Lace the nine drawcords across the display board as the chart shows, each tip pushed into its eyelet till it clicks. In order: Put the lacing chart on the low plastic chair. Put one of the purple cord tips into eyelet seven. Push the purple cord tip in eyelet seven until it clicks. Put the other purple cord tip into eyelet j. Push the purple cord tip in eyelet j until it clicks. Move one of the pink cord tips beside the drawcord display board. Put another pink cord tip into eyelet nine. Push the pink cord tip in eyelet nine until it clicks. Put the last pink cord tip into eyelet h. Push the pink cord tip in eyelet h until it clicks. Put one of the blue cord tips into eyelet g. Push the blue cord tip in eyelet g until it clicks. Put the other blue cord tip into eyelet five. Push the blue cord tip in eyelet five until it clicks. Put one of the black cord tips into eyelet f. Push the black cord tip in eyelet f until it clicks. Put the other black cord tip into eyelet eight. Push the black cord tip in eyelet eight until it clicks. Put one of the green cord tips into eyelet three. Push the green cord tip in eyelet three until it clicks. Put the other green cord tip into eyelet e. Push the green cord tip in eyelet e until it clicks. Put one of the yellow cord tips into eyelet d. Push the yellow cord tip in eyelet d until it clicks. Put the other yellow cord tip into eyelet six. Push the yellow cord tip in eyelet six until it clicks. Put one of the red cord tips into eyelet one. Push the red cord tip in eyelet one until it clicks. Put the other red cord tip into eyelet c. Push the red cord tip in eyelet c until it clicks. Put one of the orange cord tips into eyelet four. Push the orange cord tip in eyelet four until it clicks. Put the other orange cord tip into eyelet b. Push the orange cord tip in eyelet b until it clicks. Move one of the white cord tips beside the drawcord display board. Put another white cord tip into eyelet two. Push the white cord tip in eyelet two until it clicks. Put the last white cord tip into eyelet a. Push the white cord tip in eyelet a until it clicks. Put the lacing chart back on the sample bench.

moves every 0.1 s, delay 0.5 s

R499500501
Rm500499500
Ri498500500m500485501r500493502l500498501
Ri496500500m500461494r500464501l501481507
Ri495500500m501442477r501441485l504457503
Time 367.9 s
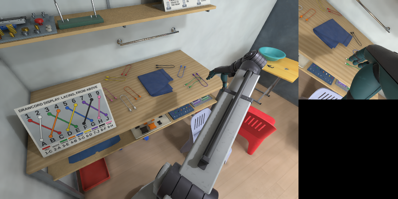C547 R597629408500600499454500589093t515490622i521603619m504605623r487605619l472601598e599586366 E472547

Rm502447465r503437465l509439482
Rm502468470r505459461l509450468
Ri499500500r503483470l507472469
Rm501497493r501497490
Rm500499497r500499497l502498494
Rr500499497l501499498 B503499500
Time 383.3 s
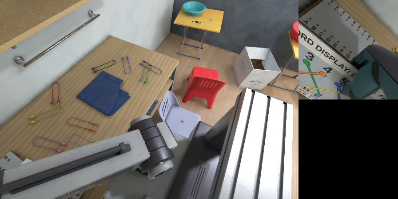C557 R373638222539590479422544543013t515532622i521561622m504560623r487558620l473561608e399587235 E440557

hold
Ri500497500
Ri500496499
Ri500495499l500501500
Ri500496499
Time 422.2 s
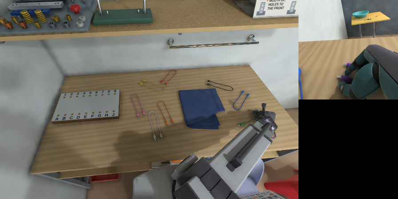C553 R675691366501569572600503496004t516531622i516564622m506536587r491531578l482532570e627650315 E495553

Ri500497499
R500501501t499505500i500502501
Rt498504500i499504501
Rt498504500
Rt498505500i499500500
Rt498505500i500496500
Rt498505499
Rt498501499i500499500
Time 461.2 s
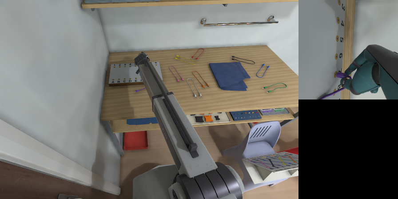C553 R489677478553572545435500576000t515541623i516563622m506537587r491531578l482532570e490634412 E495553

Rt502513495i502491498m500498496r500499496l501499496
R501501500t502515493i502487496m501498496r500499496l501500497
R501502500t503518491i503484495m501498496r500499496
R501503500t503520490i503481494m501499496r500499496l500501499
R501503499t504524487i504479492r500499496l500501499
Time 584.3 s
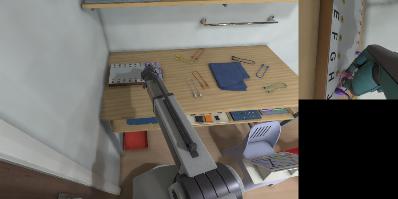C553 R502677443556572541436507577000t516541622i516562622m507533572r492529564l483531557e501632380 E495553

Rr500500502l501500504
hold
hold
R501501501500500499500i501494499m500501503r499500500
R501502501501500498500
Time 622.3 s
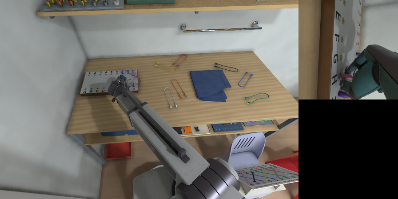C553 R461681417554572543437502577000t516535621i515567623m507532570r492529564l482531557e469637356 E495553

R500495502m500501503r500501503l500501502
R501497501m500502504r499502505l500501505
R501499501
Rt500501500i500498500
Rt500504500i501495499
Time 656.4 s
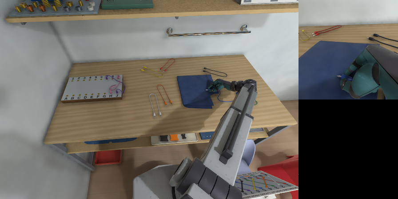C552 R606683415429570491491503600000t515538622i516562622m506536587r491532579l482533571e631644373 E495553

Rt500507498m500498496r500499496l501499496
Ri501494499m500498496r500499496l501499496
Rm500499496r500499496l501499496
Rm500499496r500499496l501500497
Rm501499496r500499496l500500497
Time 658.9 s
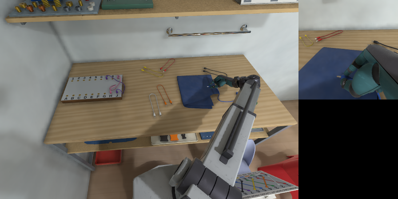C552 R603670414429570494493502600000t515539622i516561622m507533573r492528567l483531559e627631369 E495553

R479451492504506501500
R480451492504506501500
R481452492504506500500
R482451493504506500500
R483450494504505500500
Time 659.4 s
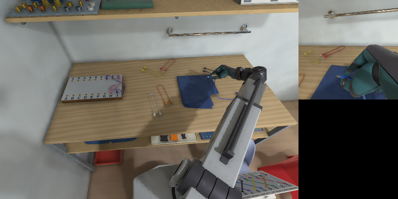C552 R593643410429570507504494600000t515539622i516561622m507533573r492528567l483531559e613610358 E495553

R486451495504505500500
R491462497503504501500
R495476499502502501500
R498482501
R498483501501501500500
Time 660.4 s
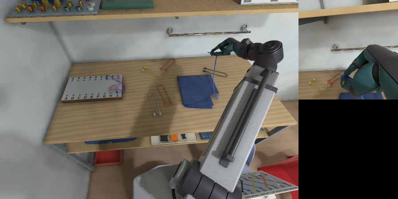C553 R579603401432569526520483596000t516539622i516561622m507533572r492529567l483531559e596583342 E495553

R497485502501501500500
R496485502
R494485502501501501500
R487483503
R478482506501501500500
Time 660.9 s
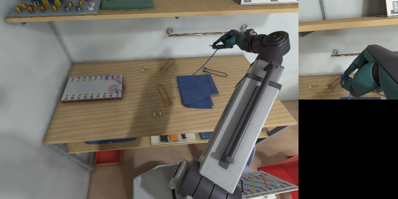C552 R578589404433569529523481596000t516539622i516561622m507533572r492529567l483531559e594572344 E495553

R472486507
R471493507500501500500
R469497507
R466499507
R460500506
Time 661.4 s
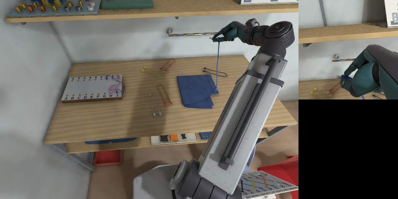C552 R573580405434568532524480595000t516539622i516561622m507533572r492529567l483531559e589565344 E495553

R454500506
R450501506
R448500505
R448500503
R448500501
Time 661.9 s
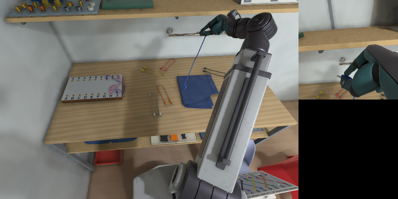C552 R555577408434568532526480595000t516539622i516561622m507533572r492529567l483531559e573563346 E495553

R448500499
R450500498
R469500499
R490500500
hold
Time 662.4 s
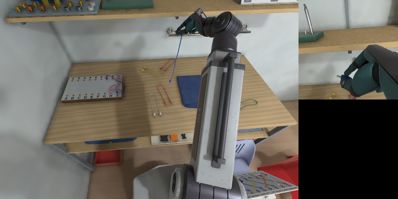C552 R524577410435568533526479594000t516539622i516561622m507533572r492529567l483531559e550564346 E495553

hold
hold
hold
R501501502
hold
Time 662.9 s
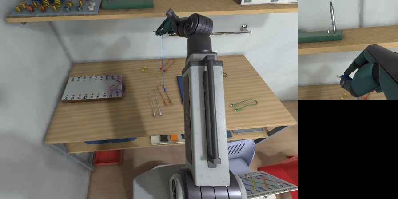C552 R510577409435568533526479594000t516539622i516561622m507533572r492529567l483531559e539564345 E495553

R501500502
hold
R501500501
hold
hold
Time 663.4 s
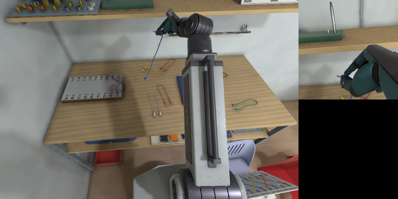C552 R510577409435568533526479594000t516539622i516561622m507533572r492529567l483531559e539564345 E495553

R478500499
R456500496
R447501494t502509497i500494499r499500498l501500500
R448500493
R448500493
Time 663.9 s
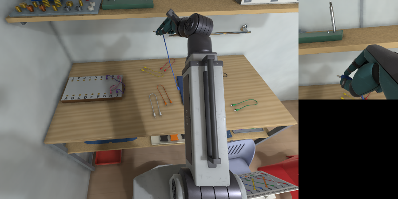C552 R510577410435568533526479594000t516539622i516561622m507533572r492529567l483531559e539564345 E495553

R449500493
R449500492
R449500491
R449500491
R449499491500499501500
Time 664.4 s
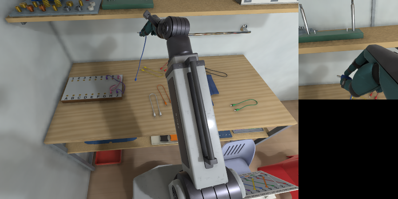C552 R486577406435568533526479594000t516539622i516561622m507533572r492529566l483531558e517564342 E495553

R450499491
R450500490
R450500490
R450500490
R450500489
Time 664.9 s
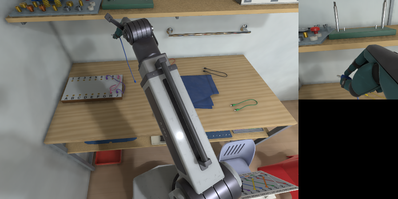C552 R457577401435568533526479594000t516539622i516561622m507533572r492529566l483531558e494563339 E495553

R450500489
R450500489
R450499488
R450500487
R451500487
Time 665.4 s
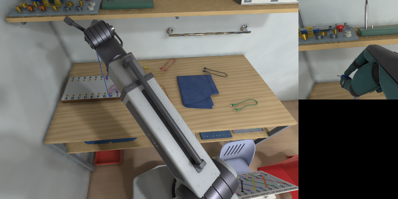C552 R426577394435568533526479594000t516539622i516561622m507533572r492529566l483531558e470562335 E495553

R451499486
R452499485
R454500486
R457500487t500508497
R461500487
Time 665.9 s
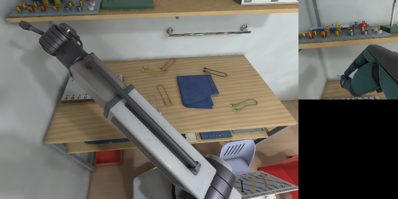C552 R400577387435568533526479594000t516539622i516561622m507533572r492529566l483531558e445561331 E495553

R466500488
R472500490
R476499492
R480499493
R484499494
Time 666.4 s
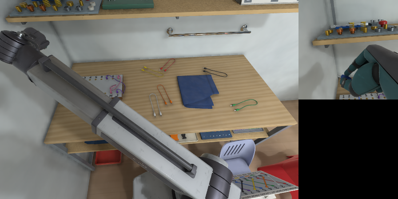C553 R374582375434568533525479594000t516540622i516561622m507533572r492529566l483531558e422565321 E495553

R489499496
R493500498
R497500500
hold
R501499501499500500500
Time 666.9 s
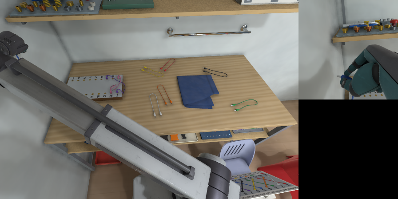C553 R359582369434568533525479594000t516540622i516561622m507533572r492529566l483531558e409564317 E495553

hold
hold
hold
hold
hold
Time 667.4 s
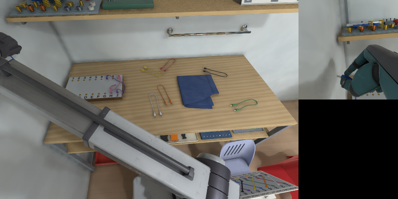C553 R356582368434568532525479595000t516540622i516561622m507533572r492529566l483531558e407564316 E495553

R502499502
hold
hold
hold
hold
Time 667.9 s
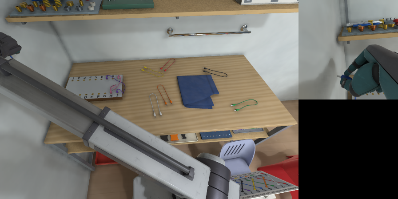C553 R356582368434568532525479595000t516540622i516561622m507533572r492529566l483531558e407564316 E495553

R501506502
R501513502
R502521502
R503529502
R509536503
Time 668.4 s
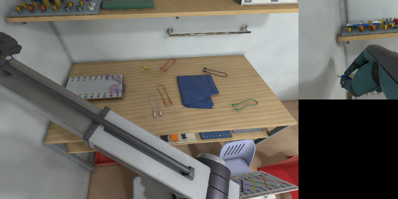C553 R356582368434568532525479595000t516540622i516561622m507533572r492529566l483531558e407564316 E495553

R517541506
R527537509
R536530511
R542524514
R544520515
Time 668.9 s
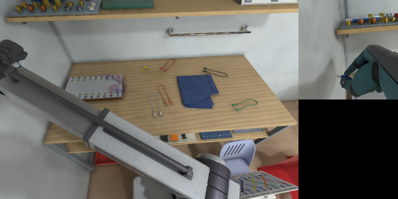C553 R357593368434568532525479595000t516540622i516561622m507533572r492529566l483531558e409576317 E495553

R545520515
R544521514
R543523514
R542525514
R542526514
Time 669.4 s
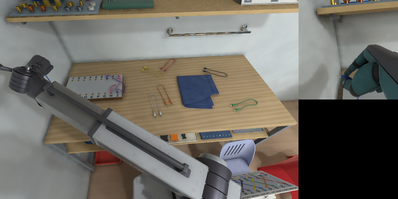C553 R374610374434568532525479595000t516540622i516561622m507533572r492529566l483531558e428590321 E495553

R541526513
R541527513
R540529513
R539529513499500500500
R538531513
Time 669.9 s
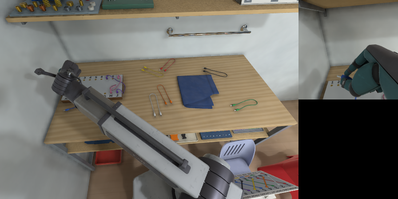C553 R400625382434568532525479595000t516540622i516561622m507533572r492529566l483531558e450602325 E495553

R533535511
R524538509
R502539504
R481538500499501500500
R467535498
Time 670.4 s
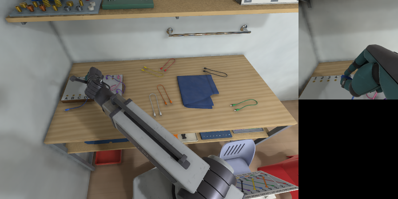C552 R420635391434568532525480595000t516540622i516561622m507533572r492529566l483531558e469611333 E495553

R463531497t500508497
R467530498
R473531498
R482529499
R491525500
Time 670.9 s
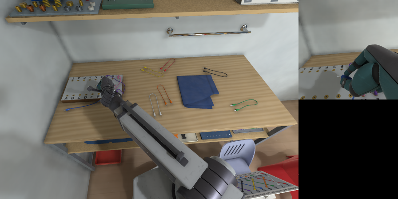C552 R421655394434568532525481595000t516540622i516561622m507533572r492529566l483531558e466627334 E495553

R498518500
R501511500
R501505501
hold
hold
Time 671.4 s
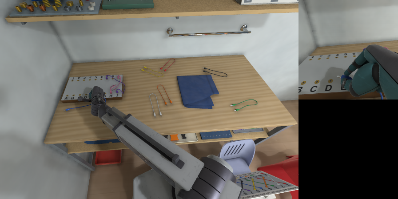C552 R406672392434568532526480595000t515540622i516561622m507533572r492529566l483531558e454641335 E495553

hold
R502504501499500500500t501507497i501495499m500500501l501500501
R502509502t501506497i501496499m500500502r500500499l501500502
R501509502m500500503r500501500l501500503
R501507502t500504498i500496499m500500503r500501501
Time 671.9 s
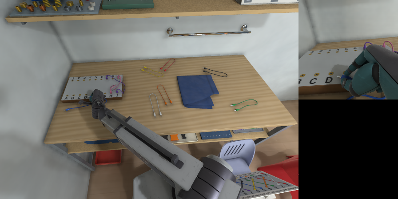C552 R406676392434568532526481595000t515540622i516561622m507533572r492529566l483531558e453643335 E495553

R501505502i500496499m500501503r500501502l500501504
R501506502t499502499m500501503
Rr500500501l500501503
Rm500500502
Rm500500502r499500501l501500502
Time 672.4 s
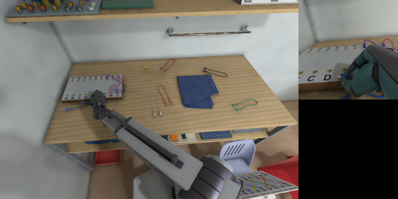C552 R406679392434568531526481595000t516541621i516562622m507533574r492529567l483530559e453646335 E495553

hold
Rl501500502
hold
Rm500500501
hold
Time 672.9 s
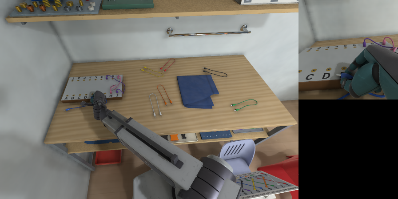C553 R406685389434568531525481595000t516540621i516564622m507534577r492530570l482531563e453651332 E495553

hold
hold
hold
hold
R500501501t499504499i501492498m500500501
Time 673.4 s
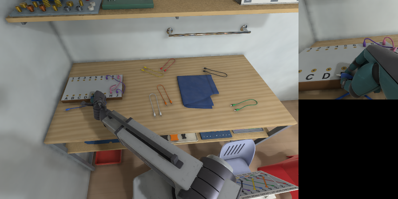C553 R406685389434568531525481595000t516540621i516564622m507534578r491530571l482531564e453651332 E495553

R500500501t500508497i502487497m500500499r500499498l501500499
R500498500t500510496i502485496m500499496r500499496l501500497
R501496500t500512496i502487497l501500496
R501491501t500508497i501491498m500499496r500499496
R501485502500500499500t500506498i501495499m500500497r500500496
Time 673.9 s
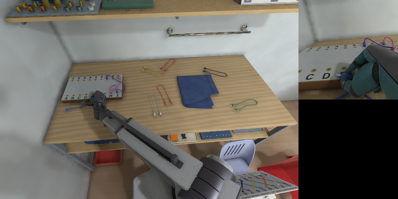C553 R406685389434568531525481595000t516540621i516564622m507534578r491530571l482531564e453651332 E495553

R502477503499498497500t501506498m500500499r500500498l501500500
R503470505498497494500m500500501l501500502
R504467508497496491500m500500502r500501500
R504468509496495488500
R505470510496494487500m500500502
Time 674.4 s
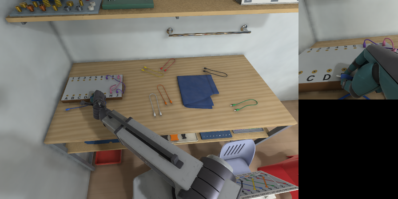C552 R406678393434569531526481595000t514539622i516561622m507533574r492529568l483531560e453643335 E495553

R505472510497493486500
R504474510498493485500
R504475510498493485500t502506498
R505477510498493486500
R505480510498493486500
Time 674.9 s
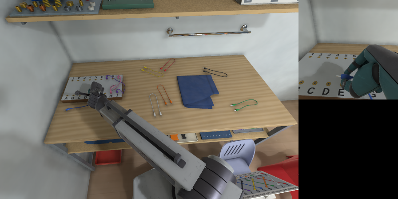C552 R408662396445580523516483597000t514539622i516562622m507533575r492530568l483531561e453624342 E495553

R505483509499493485500
R504485508500493485500
R505488506501493485500
R505491506501493485500
R505494505501493485500
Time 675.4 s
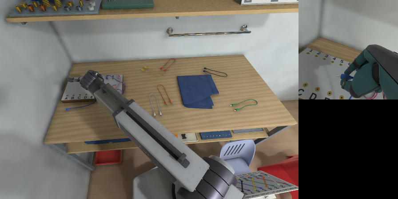C552 R411649400466593513498485599000t515538622i516562622m507533576r492530568l483531561e450607350 E495553

R504496505502493485500
R504500504503493485500
R505503502503493485500
R506506501503492485500
R506509501504492486500
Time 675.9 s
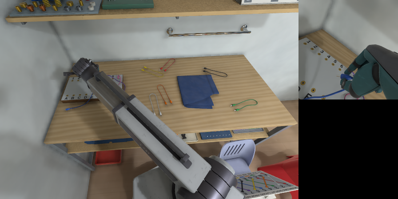C552 R414642404493599511481488597000t515538622i516562622m507533576r492530568l483531561e445598355 E495553

R505512500505492486500
R505515499505492486500
R505518499505493486500
R506519498506493486500
R506522498507492486500
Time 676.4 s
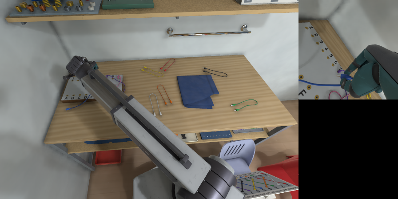C552 R418644405521596518462491592000t515538622i516562622m507533576r492530568l483531561e440600355 E495553

R506524498507491486500
R506529498507492487500
R506532498507493489500
R505531499505495493500
R503529500502497496500
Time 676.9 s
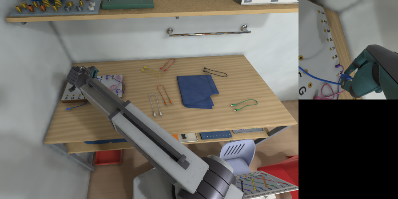C552 R421653404541586532448493585000t515538622i516562622m507533576r492530568l483531561e437611350 E495553

R501522500
R501513500
R501506501
hold
hold
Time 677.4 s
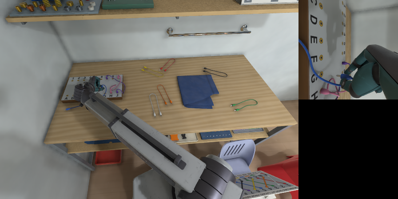C552 R424668404551572547437495577000t515538622i516562622m507533576r492530568l483531561e438629345 E495553

hold
hold
hold
R500500500
hold
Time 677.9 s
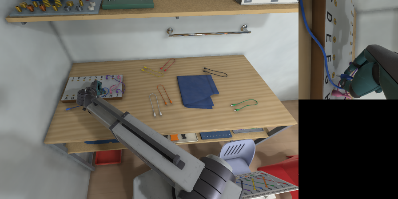C552 R424674404552571547436495577000t515538622i516562622m507533576r492530568l483531561e438632345 E495553

hold
hold
hold
hold
hold
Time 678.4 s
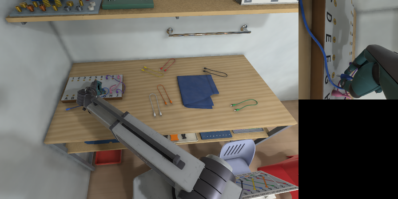C552 R424674403552572547436495577000t515538622i516562622m507533576r492530568l483531561e437632345 E495553

hold
hold
hold
hold
hold
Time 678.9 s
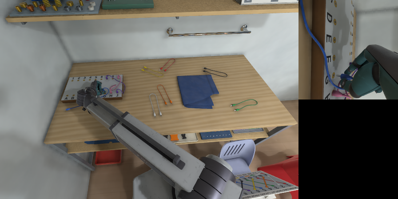C552 R424674403552572547436495577000t515538622i516562622m507533576r492530568l483531561e437632345 E495553

R501501501499500499500
R502502501
R502503501
R501503501
R501503501
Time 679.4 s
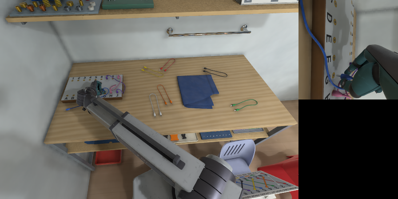C552 R424674403552572547436495577000t515538622i516562622m507533576r492530568l483531561e437632345 E495553

R501503501
R501503501
R501503501
hold
hold
